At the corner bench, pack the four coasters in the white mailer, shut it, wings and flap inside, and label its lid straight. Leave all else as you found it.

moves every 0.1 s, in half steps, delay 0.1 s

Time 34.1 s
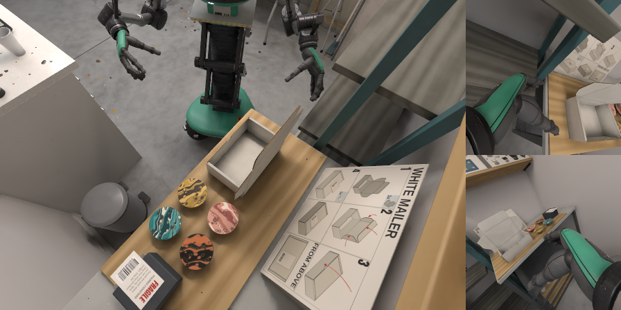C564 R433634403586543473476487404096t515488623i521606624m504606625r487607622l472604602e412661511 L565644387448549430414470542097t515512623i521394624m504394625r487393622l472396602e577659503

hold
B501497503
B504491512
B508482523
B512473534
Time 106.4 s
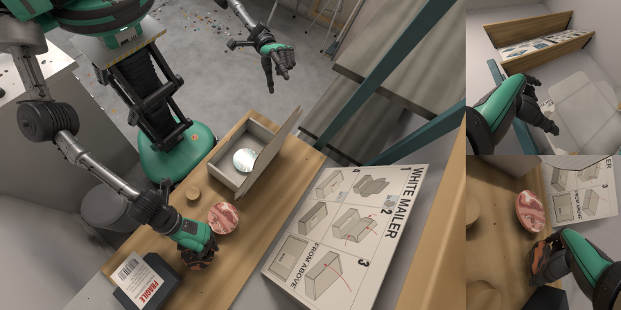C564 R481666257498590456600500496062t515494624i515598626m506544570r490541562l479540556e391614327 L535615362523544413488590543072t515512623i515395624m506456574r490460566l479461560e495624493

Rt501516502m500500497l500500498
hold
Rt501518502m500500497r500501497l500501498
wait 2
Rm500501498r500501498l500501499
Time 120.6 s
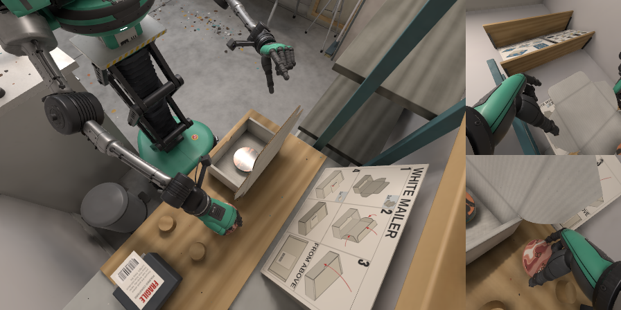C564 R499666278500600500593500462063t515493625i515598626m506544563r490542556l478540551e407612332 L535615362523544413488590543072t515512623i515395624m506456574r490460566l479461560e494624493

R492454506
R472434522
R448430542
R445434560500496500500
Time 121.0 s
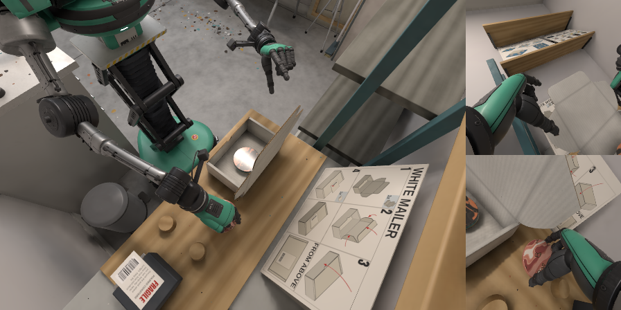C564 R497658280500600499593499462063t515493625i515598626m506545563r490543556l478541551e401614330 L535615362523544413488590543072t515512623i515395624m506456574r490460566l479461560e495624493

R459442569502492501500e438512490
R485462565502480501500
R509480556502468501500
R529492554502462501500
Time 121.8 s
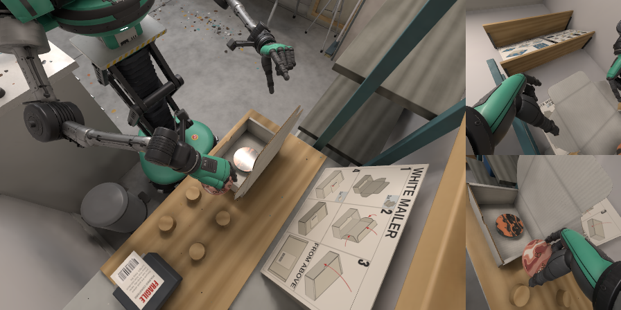C564 R495646304500600500600500496063t515493625i515598626m506545563r490543556l478541551e393617329 L535615362523544413488590543072t515512623i515395624m506456574r490460566l479461560e494624493

R543498556500462500500
R543498554500462500500
R543498554500462500500
R542502552500462500500
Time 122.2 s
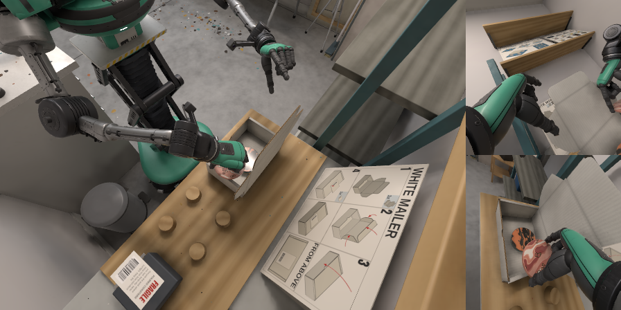C564 R504646316500600500597500524063t515493625i515598626m506545563r490543556l478541551e403614332 L535615362523544413488590543072t515512623i515395624m506456574r490460566l479461560e494624493

R540504551500462500500
R536510545500464500500
R531522540500468500500
R522552528500480500500
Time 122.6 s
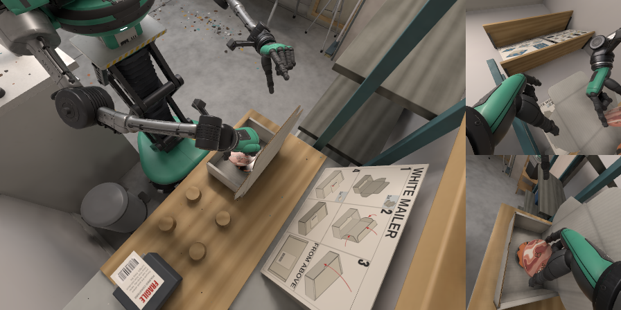C564 R513647326500600500587500550063t515493625i515598626m506545563r490543556l478541551e415610336 L535615362523544413488590543072t515512623i515395624m506456574r490460566l479461560e494624493

R515578518
R506578508
R501560503
R500542500
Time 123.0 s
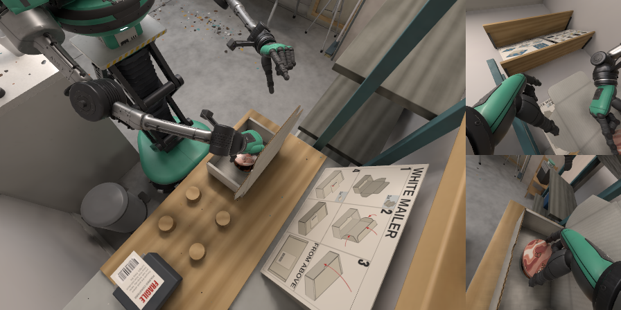C564 R516661331500600500582500557063t515493625i515598626m506545563r490543556l478541551e420610342 L535615362523544413488590543072t515512623i515395624m506456574r490460566l479461560e494624493

R500528500
R500516500
hold
hold
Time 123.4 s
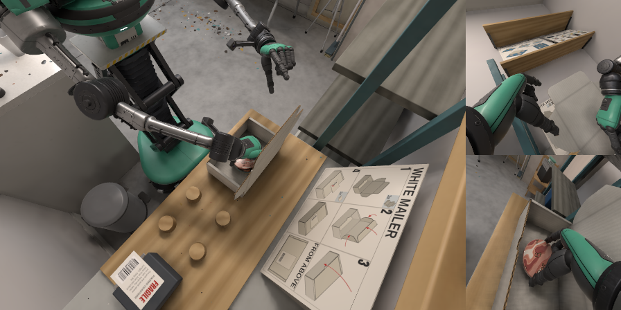C564 R516667331500600500582500557063t515493625i515598626m506545563r490543556l478541551e421611344 L535615362523544413488590543072t515512623i515395624m506456574r490460566l479461560e494624493

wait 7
Rt499516502i501485502l500501500
hold
hold
hold
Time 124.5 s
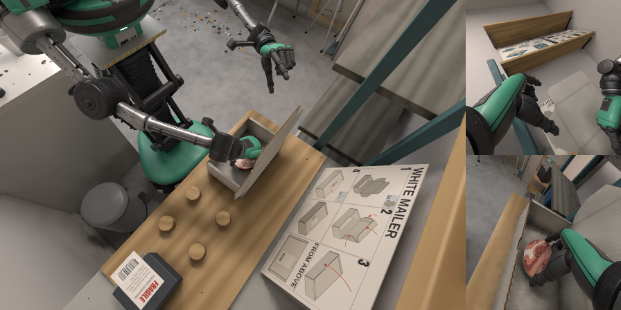C564 R516668331500600500582500557063t514494624i515598626m506545563r490543556l478542551e421611344 L535615362523544413488590543072t515512623i515395624m506456574r490460566l479461560e494624493

hold
hold
hold
hold
hold
hold
hold
hold
Rt501515502
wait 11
Rt502516503
hold
hold
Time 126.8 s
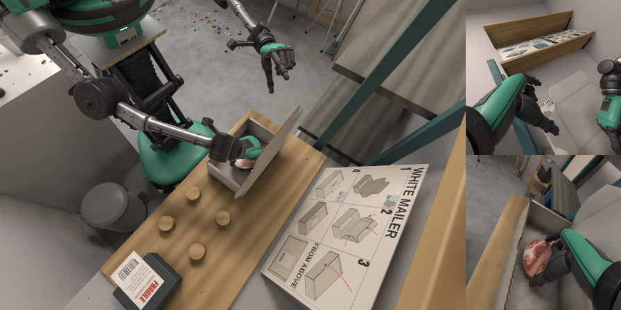C564 R516668331500600500582500557063t515494624i515598626m506545563r490543556l478542551e421611344 L535615362523544413488590543072t515512623i515395624m506456574r490460566l479461560e494624493

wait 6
Rt499516502
hold
hold
hold
hold
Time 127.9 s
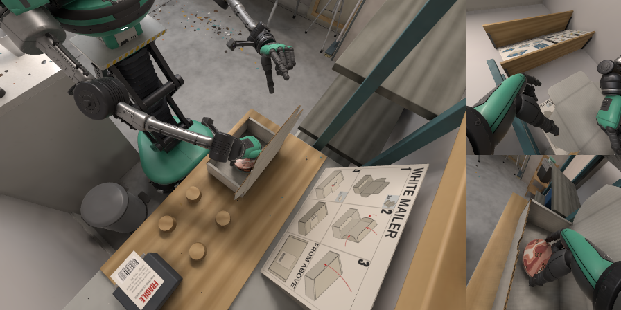C564 R516668331500600500582500557063t515494624i515598626m506545563r490543556l478542551e421611344 L535615362523544413488590543072t515512623i515395624m506456574r490460566l479461560e494624493

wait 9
Rt501515502
hold
hold
Le495506496
hold
hold
Le493508496
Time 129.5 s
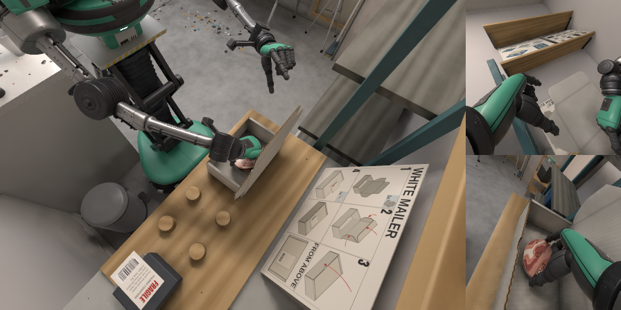C564 R516668331500600500582500557063t515494624i515598626m506545563r490543556l478542551e421611344 L535614362523544413488590542072t515512623i515395624m506456574r490460566l479461560e494624492

Rt500508502i500492502 L500500481500494500500
Rt500501500i500499500 L502496444498482499500
Rt500499500i500501500 L500492416498474499500
Rt500499500i500501500 L500492405499472497500e494526401
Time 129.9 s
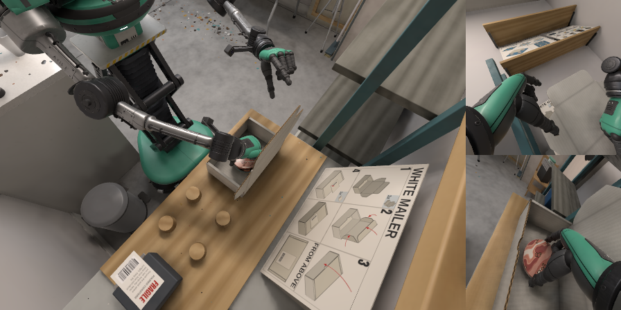C564 R516668331500600500582500557065t515492624i515600625m506545563r490543556l478542551e421611344 L536614352532543416484590540072t515512623i515395624m506456574r490460566l479461560e493629482

R500494500t500498500i500502500 L500490405499470497500e485526392
R500482500t500498500i500502500 L501490408498470499500
R500456500t500496499i500504499m500499504r500499504l500499503 L500500418498472499500
R500420500t500497499m500500506 L500512435498478499500e452518410
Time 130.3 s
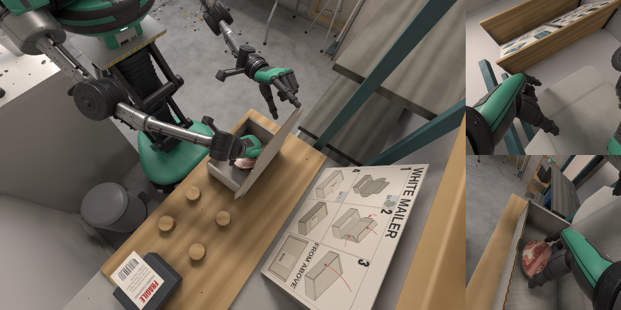C564 R516665331500600500582500557068t515490624i515602625m506545563r490543556l478542551e421611343 L537612335547542422478591535072t515512623i515395624m506456574r490460566l479461560e490633465

R492404491501502498500m500500506r500498507l501498506 L497526459500486500500e462510448
R483408480499506496500m500500506l501499503 L494534485e478508482
R473430468501512492500m500499505r500500503 L492534506e485510506
R466456462502522488500m500499504r500500502l500500502 L487526513e489510515
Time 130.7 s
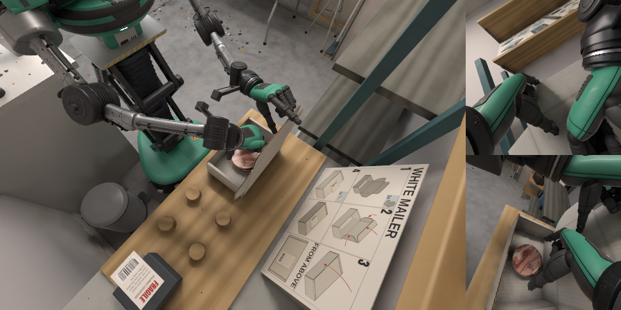C564 R514647328503600499584498555071t515488623i515604624m506544571r490541563l478540556e417610338 L536617328553541426476591533073t515512623i515394623m506456574r490460566l479461560e482636452

R461474453501530484500r500500502 L483520513
R454484447502532482500m500500501r500499503 L480520515i500507503
R452490442501532479500l500500501 L480522515502500501500i500509504
R452492440501530479500 L480524517504500501500i500513505
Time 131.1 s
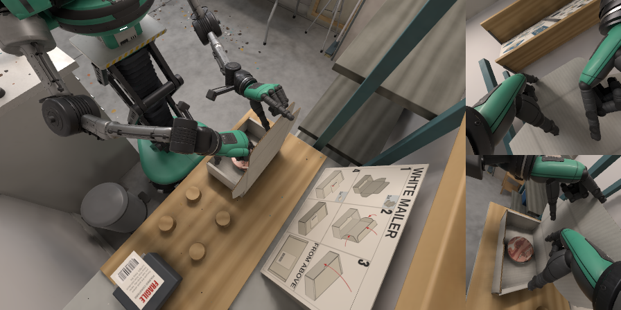C564 R506641318515599498592487536071t515488623i515604624m506544574r490540565l478540558e403616333 L532619331554540426476592532077t515512623i515385619m506456574r490460566l479461560e480638455

R454492441500530481500e423522490 L477530520i500516506
R454490441502532482500l501500501 L474534521505500504500i500518507
R452492440502532482500 L474544521507500504500i500521508
R455492439500532481500l501499501 L477556520509500505500i500524509
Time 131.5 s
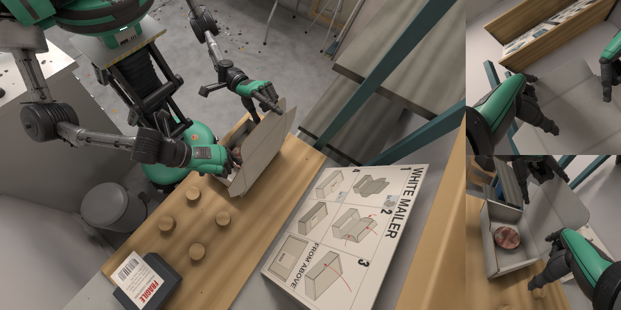C564 R496638306529596494595473514071t515488623i515604624m506544574r490540566l479540559e386621331 L526621336553541426476591533079t515512623i515383618m506456574r490460566l479461560e477640460

R457494439500530481500 L480572515i501527510
R461494439502530482500 L489578509509500505500i501526508e474510517
R469492441502530480500 L497566501505500504500i501515503e483506507
R482490446501530479500 L506564496i500509502
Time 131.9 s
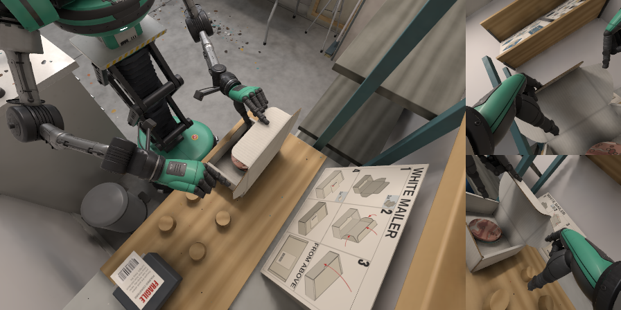C564 R487636293540591487591459492071t515488623i515604624m506544574r490540566l479539560e374625332 L522632340553544427474590536068t515512623i516404627m506456574r490460566l479461560e471643465

R510490451501528477500 L514558490i500503501
R543488453503526478500 L524546485i500499500
R567488455504522476500 L515524492503500503500i500496499
R579488459504520476500 L490494511507500504500i500495499
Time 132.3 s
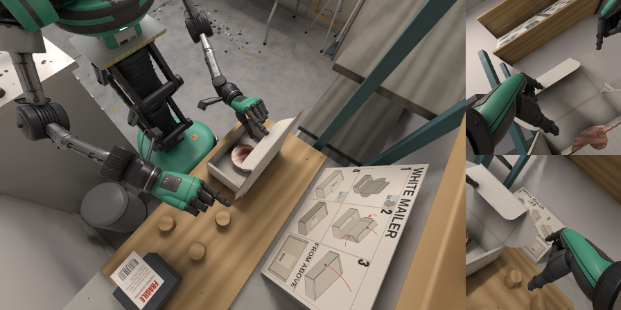C564 R491633282551584480580445474071t515488623i515604624m506544574r490540566l479539560e375628336 L524642337553545428474590536067t515512623i516405627m506456574r490460566l479461560e471643463

R581488464503520478500 L465470529508500507500i499495499
R581486465503520478500 L450460538510500508500i499494498
R563490474502514482500 L457470534511500506500i499496499e506498540
R533496490499508491500 L477488518i500497499e506498521
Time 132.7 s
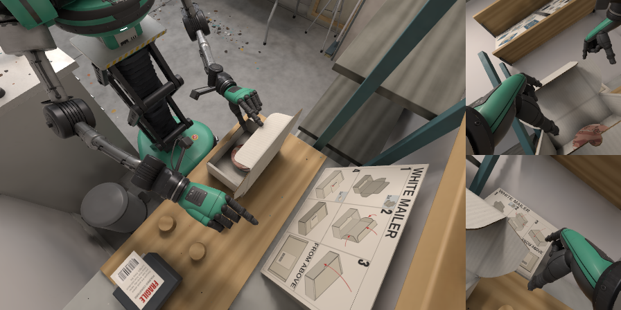C564 R508631273561575475565435462071t515488623i515604624m506544574r490540566l479539560e392628339 L517636344550551431470586541071t515512623i515397625m506456574r490460566l479461560e467644469

Li500498499e503498505
hold
hold
Li500496499
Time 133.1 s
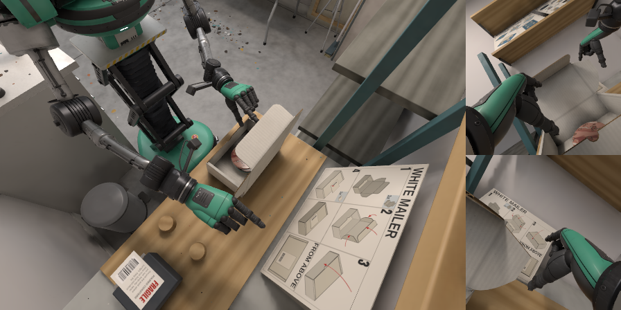C564 R510630273562574473563433461071t515488623i515604624m506544574r490540566l479539560e396627340 L515636345550553432469585543070t515512623i515399625m506456574r490460566l479461560e468644471

hold
hold
hold
hold
hold
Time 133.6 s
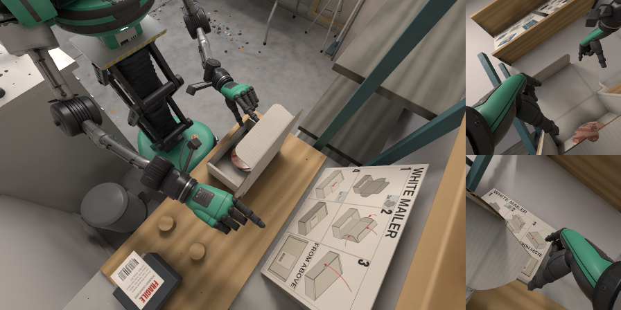C564 R510630273562574473563433461071t515488623i515604624m506544574r490540566l479539560e396627340 L515636345550553431469585543072t515512623i515395624m506456574r490460566l479461560e468644471

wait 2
R504498501t500508501i500496501 L536484526506498508500t500496501i500504501
R503498503t500514501i500491501 L569468554513494517500t500491501i500509501
R506500506t500516501i500488501 L583460567518494521500t500486501i500512501
R506500508t500513500i500493499 L583464563518494521500t500487501i500509500
